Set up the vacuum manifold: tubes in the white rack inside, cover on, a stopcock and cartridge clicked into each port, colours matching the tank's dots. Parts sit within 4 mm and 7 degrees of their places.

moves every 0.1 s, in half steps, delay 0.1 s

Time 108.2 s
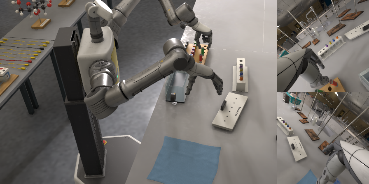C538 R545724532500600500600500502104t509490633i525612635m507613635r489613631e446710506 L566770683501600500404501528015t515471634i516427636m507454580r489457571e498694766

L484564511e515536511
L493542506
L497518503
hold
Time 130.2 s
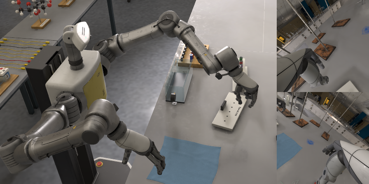C538 R484725443500600500596500472104t509490633i525612635m507613635r489613631e382710448 L595764552500600500417500555015t515471634i516427635m507453580r489456571e520703638

hold
Lt500501500i500499500
Lt499507502i500491502m499500509
Lt497520502i501479502m499494528
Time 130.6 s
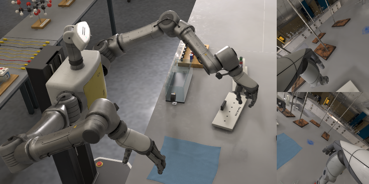C538 R484725443500600500596500472104t509490633i525612635m507613635r489613631e382710448 L595764552500600500417500555016t515472634i517426635m507453580r489456571e520703638

Lt495531501i505471501m498468549
Lt495531498i507472498m502444545
Lt497521497i505482497m502443527
Lm500462507
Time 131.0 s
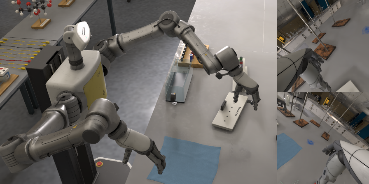C538 R485725443500600500596500472104t509490633i525612635m507613635r489613631e382710448 L595764552500600500417500555084t510504635i523393636m507414634r489456571e520703638

Lm500483500
hold
L498490504t500497500i500504500m500503499
L497472506t501493501i500507501m500508500
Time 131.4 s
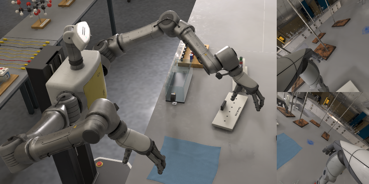C538 R485725443500600500596500472104t509490633i525612635m507613635r489613631e382710448 L595764552500600500417500555104t509510633i526388635m507388636r489456571e520702638

L501448514500496500500t502490501i500510501m500511500
L503426532500488500500t502490500i500510500m500511500
L507416553500478500500t502490500i500510500m500511500e480460514
L510420575500468500500t502490500i500509500m500511500e478456522
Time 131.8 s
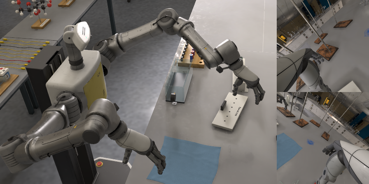C538 R485725443500600500596500472104t509490633i525612635m507613635r489613631e382710448 L596752557500600500414500550081t511498634i525401636m507401635r489456571e517696641

L515436592500456500500t502490500i500509500m500510500e479460526
L517452602500446500500t501496500i500508500m500505500e481466526
L519466607500436500500t501497500i500503500m500504500e484470520
L519480609502432500500t500501500i500499500m500501500e487478511
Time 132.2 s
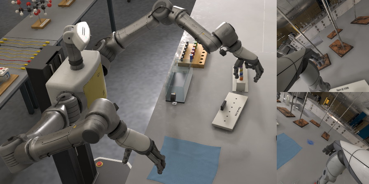C538 R484724443500600500596500472104t509490633i525612635m507613635r489613631e382710448 L600739576500600499402500518062t512489634i525411636m507411635r489456571e512687648

L519490609502430500500t500495500i500501500m500503500e492486501
L517498604502428500500t500498500m500501500e497496494
L517506604502428500500t500498500i500501500m500501500e503504486
L517512604502428500500t500499500i500501500m500499500e508512483
